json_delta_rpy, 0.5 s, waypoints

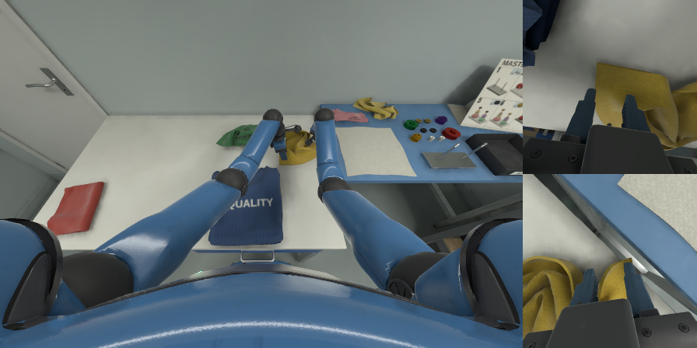R 743 -306 860, 34 -25 -91, -59 -81 0, 36. L 643 -111 861, -1 -30 -95, 100 -2 0, 36. Base. Head 0 57. Camera 100 0 1526, 54 0 -84, 0 -100 0

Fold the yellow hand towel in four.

{"right": {"position": {"x": -17.2, "y": 3.1, "z": -36.5}, "rotation": {"roll": 1.7, "pitch": 2.4, "yaw": 2.5}}, "left": {"position": {"x": 5.7, "y": 2.7, "z": -38.2}, "rotation": {"roll": 1.8, "pitch": -0.2, "yaw": 1.5}}, "base": {"forward": 0.1, "left": 0.1, "turn_left": 0.0}, "head": {"pan": 0.2, "tilt": 0.0}}
